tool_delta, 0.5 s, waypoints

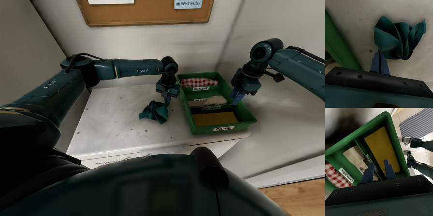R 322 354 362, 1 100 0, -14 0 -99, 30. L 27 438 421, 0 100 0, -90 1 43, 2. Base. Camera 510, 0 75 66, 100 0 0

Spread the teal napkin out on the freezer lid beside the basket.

R500500500 L499498474500501458502 B500500500
